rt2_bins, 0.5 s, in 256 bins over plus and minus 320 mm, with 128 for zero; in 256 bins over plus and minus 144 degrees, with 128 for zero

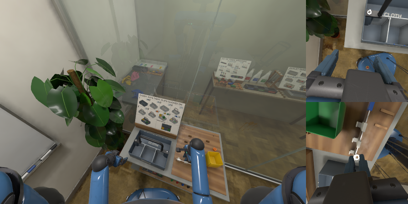R 351 -241 180, -2 6 -100, -99 -13 1, 15. L 346 229 238, 42 -9 -90, -39 -92 -9, 94. Base. Camera 111 0 994, 71 0 -71, 0 -100 0

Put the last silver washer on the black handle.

0 145 168 136 126 128 98 222 128 128 128 128 128 128 0 128 128 128
